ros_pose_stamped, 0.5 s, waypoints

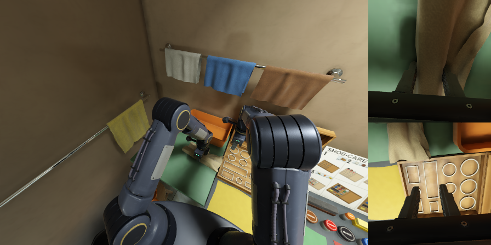R 494 -144 173, 0 1 -100, 97 -26 0, 31. L 465 25 18, -1 0 -100, 96 -29 -1, 38. Base. Head 15 45. Camera 52 21 736, 68 18 -71, 26 -97 0
right_pose: {position: {x: 0.4937, y: -0.1437, z: 0.1729}, orientation: {x: -0.794, y: -0.608, z: -0.003, w: 0.003}}
right_gripper: {position: 0.0310}
left_pose: {position: {x: 0.4648, y: 0.0247, z: 0.0178}, orientation: {x: -0.802, y: -0.598, z: 0.001, w: 0.003}}
left_gripper: {position: 0.0383}
base: {forward: 0.0000, left: 0.0000, turn_left: 0.000}
head: {pan: 0.260, tilt: 0.787}

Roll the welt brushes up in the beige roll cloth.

left_pose: {position: {x: 0.4663, y: 0.0244, z: 0.0337}, orientation: {x: -0.802, y: -0.598, z: 0.001, w: 0.004}}
left_gripper: {position: 0.0357}
base: {forward: -0.0002, left: 0.0000, turn_left: 0.000}
head: {pan: 0.263, tilt: 0.786}
